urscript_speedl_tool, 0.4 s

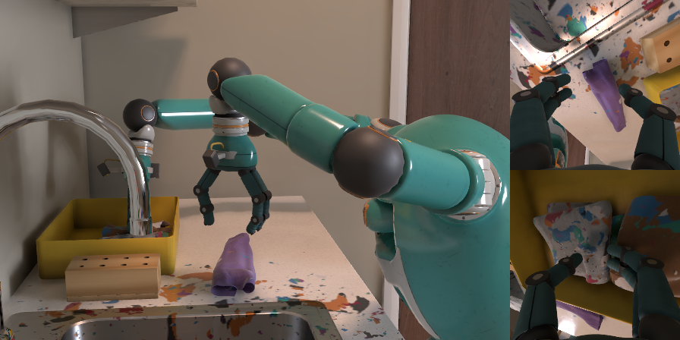R -252 355 1269, -3 95 -31, -13 30 94, 36, tips 0 -27 145, 12 26 147, -12 26 147. L -42 279 1028, -1 100 1, -89 -1 45, 69, tips 0 44 145, 12 -43 147, -12 -43 147. Base. Camera 412, 0 18 98, 100 1 0

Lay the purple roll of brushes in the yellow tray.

speedl(in_tool([0.003, 0.005, -0.049, -0.15, 0.06, -0.03]), a=5) # right
rq_move(155) # right
set_thumb([0.000, -0.013, 0.000]) # right
set_index([0.000, 0.012, 0.000]) # right
set_middle([0.000, 0.012, 0.000]) # right
speedl(in_tool([0.000, 0.000, 0.000, 0.00, 0.00, 0.00]), a=5) # left
rq_move(114) # left
set_thumb([0.000, 0.000, 0.000]) # left
set_index([0.000, 0.000, 0.000]) # left
set_middle([0.000, 0.000, 0.000]) # left
set_base([0.000, 0.000, 0.000])
